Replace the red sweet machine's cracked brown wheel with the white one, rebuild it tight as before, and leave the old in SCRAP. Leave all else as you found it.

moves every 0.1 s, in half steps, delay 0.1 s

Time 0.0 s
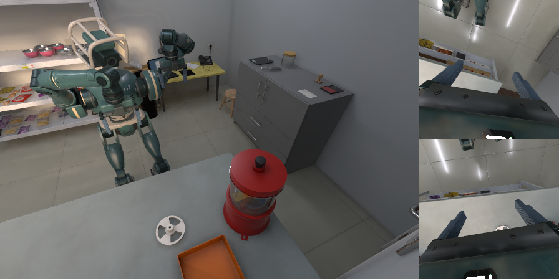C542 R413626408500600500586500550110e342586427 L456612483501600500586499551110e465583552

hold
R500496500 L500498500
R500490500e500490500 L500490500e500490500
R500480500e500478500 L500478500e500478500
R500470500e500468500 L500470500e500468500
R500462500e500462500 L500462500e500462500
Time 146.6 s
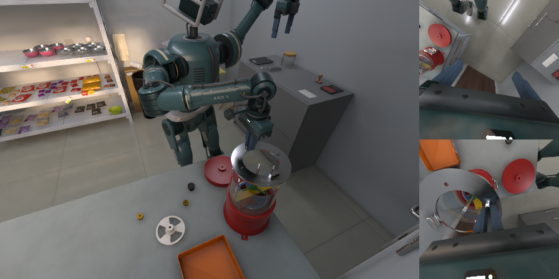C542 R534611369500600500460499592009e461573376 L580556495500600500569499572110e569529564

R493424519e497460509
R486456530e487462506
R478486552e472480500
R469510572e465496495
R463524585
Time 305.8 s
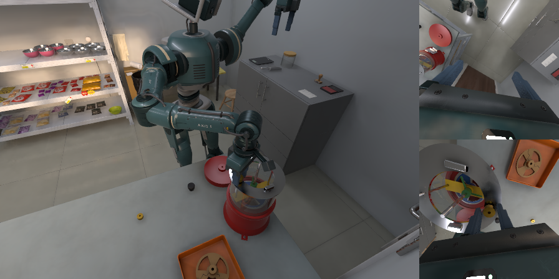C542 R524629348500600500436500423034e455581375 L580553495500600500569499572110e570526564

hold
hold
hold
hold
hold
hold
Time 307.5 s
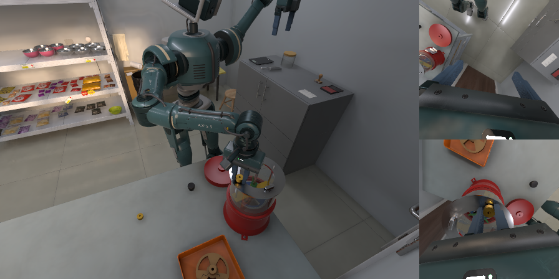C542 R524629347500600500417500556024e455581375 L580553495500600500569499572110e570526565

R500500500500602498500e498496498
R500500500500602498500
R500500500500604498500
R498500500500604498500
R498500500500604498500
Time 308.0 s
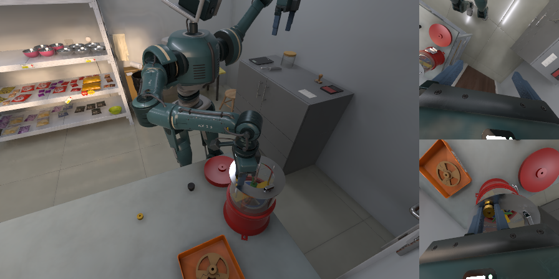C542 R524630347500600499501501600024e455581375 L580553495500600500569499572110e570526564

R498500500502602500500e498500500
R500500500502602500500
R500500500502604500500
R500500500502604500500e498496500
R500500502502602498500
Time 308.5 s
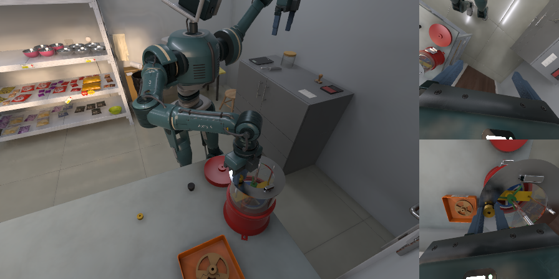C542 R524630347500600499584500554024e455582375 L580553495500600500569499572110e570526565

R500500502500604498500
R500500502502602498500
R500500502502602498500
R500500502502604498500
R500500502500604498500e498496498
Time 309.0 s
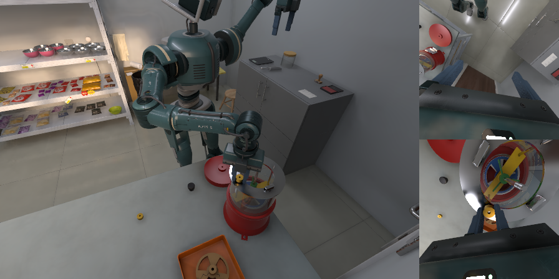C542 R524630347500600499592500461024e455583375 L580553495500600500569499572110e570526564

R500500502500602498500
R500500500500604498500
R500500500502600498500
R500500500500564498500
R500500500500522500500
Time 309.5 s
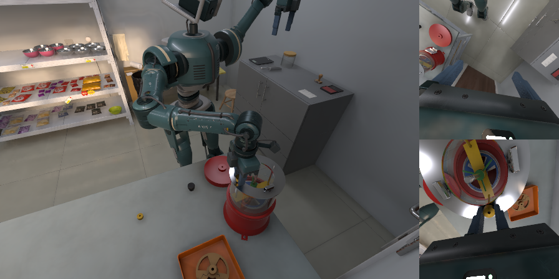C542 R524630347500600500519500402024e455583375 L580553495500600500569499572110e570526564

R500500500500504500500
hold
R500500500500500500510
hold
hold
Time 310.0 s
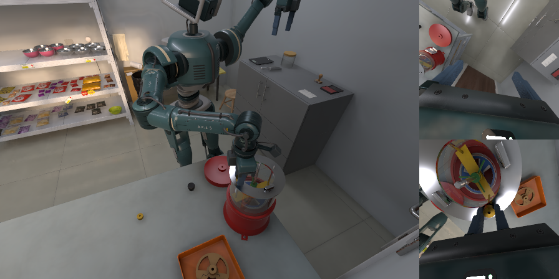C542 R524630347501600500509500400028e455583375 L580553495500600500569499572110e570526564

hold
R500500500500496500500
R500500500500460500500
R500500500500420500500e498494500
R500500500498402500500
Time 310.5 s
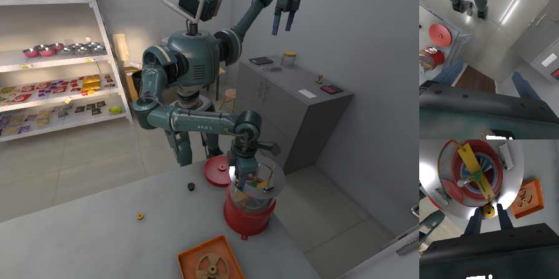C542 R524630347501600500522500402033e455583375 L580553495500600500569499572110e570526564

R500498500498398500500
R500500500500396500500
R500500500500396502500e502492500
R500502500498396502500
R502498500500396500500
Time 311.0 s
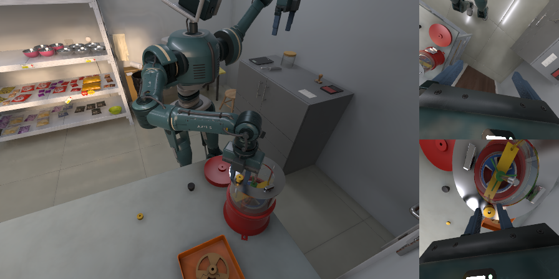C542 R524630347500600500593500462033e455582375 L580553495500600500569499572110e570526565

R500500500500396500500
R500500500500398500500
R500500500500398500500
R500500500498396500500e500492498
R500500500498398500500
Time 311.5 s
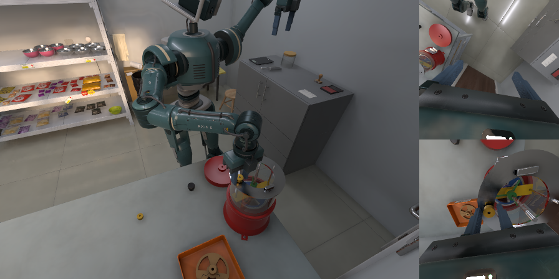C542 R524630347500600500583500556033e455583375 L580553495500600500569499572110e570526565

R500498500500398500500
R500500500500396502500
R500502500498396502500
R500500500500396500500e496496501
R500500500500396500500
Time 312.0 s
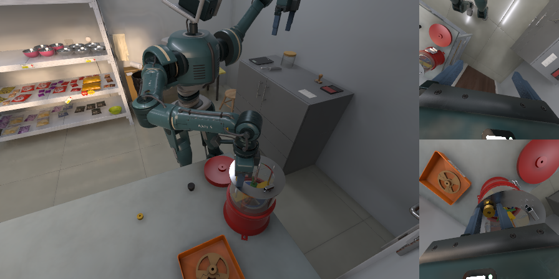C542 R524630347500600499500501600033e455582375 L580553495500600500569499572110e570526564

R500500500500398500500
R500502500500398500500
R500500500498396500500e500494498
R500500500498396500500
R500498500500398500500
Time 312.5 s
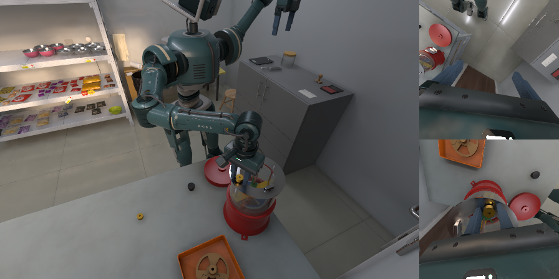C542 R524630347500600500416501555033e455581375 L580553495500600500569499572110e570526565

R500500500500402500500
R500500500498436500500
hold
R500500500500496500500
R500500500500500500467
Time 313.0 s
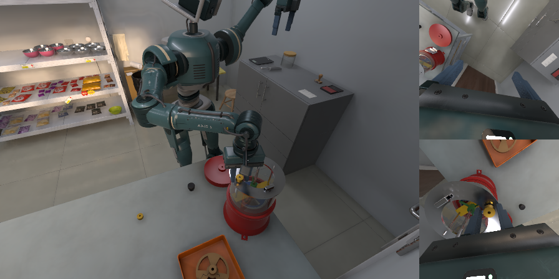C542 R524630347500600499400500491033e455581375 L580553495500600500569499572110e570526564

hold
hold
hold
R500500500500504500500
R500500500502536500500e500494498
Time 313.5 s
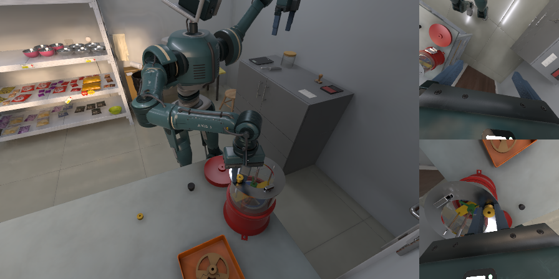C542 R524630347500600499400500491024e455581375 L580553495500600500569499572110e570526564

R500500500502576500500
R500500500500592500500
R500500500500596500500
R500500500500598500500
R500500500500596498500e500496498
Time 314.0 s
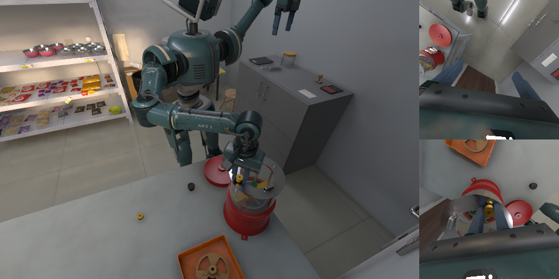C542 R524630347500600499415500553023e455581375 L580553495500600500569499572110e570526564

R500500500500596498500
R500500500500596498500
R500500500500596498500
R500500500500598498500
R500500500500596498500e498494498
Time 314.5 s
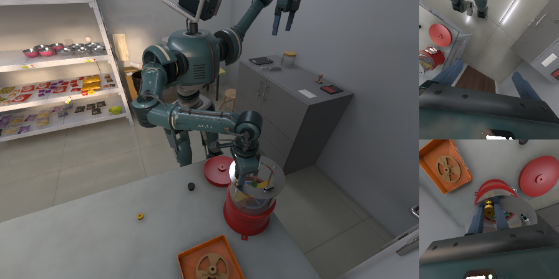C542 R524630347500600499490501599023e455582375 L580553495500600500569499572110e570526564

R500500500500594500500
R500500500502578500500
R500500500502560500500
R500500500500552500500
R500500500500550498500
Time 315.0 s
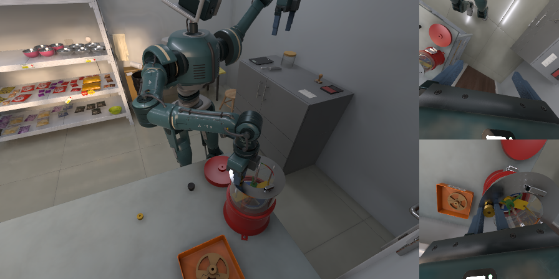C542 R524630347500600499563500578023e455582375 L580553495500600500569499572110e570526565

R500500500500550498500
R500500500500550500500
R500500500502550500500
R500500500502550500500e498496500
R500500500500550500500
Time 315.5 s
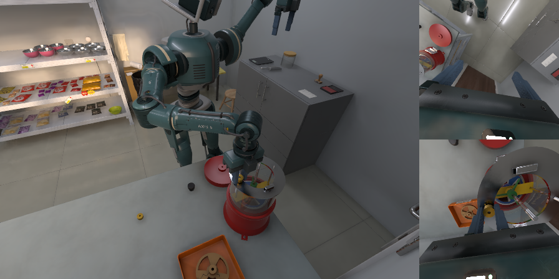C542 R524630347500600499592500540023e455582375 L580553495500600500569499572110e570526564

R500500500500550498500
R500500500500550498500
R500500500500550500500
R500500502502550500500
R500500500502550498500
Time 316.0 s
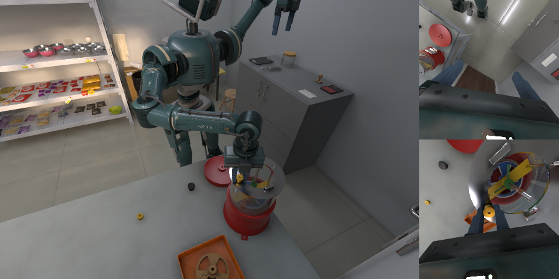C542 R524630347500600499600500493023e455582375 L580553495500600500569499572110e570526564

R500500500500550498500
R500500500500550500500e496496501
R500500500500552500500
R500500500500486500500
hold
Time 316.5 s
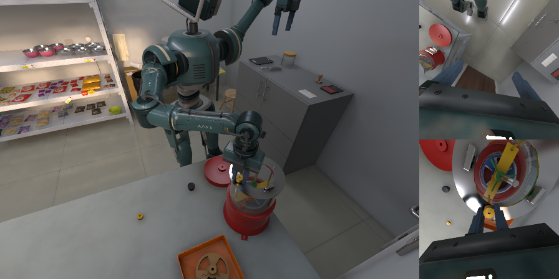C542 R524630347500600500586500449022e455582375 L580553495500600500569499572110e570525565

hold
hold
hold
R500500500500498500516
hold
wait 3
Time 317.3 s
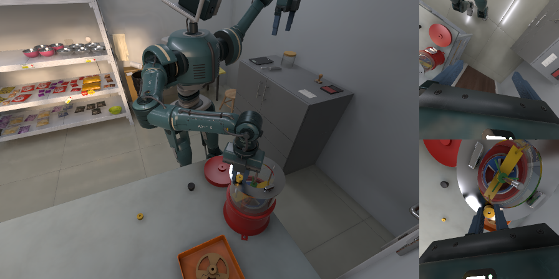C542 R524630347500600500593500462022e455583375 L580553495500600500569499572110e570526565

hold
hold
hold
R500490500
R500466500
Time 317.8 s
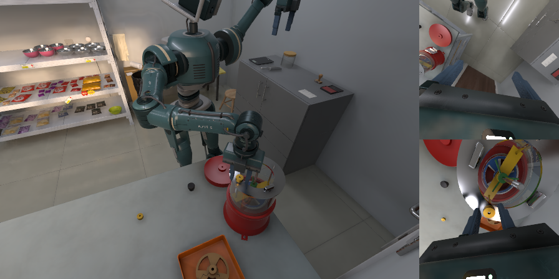C542 R524630347500600500593500463038e455583375 L580553495500600500569499572110e570526565

R492448499500496500503
R474450500500484500500
R447468500500472500500
R423496500500458500500
R407522500500446500500
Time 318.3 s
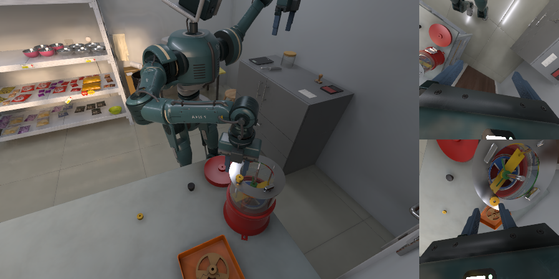C542 R518619347500600500596500474041e450579374 L580553496500600500569499572110e570526565

R407542500500440500500
R411554500500436502500
R415560499500430502500
R415564499500428500500
R417564499500432500500
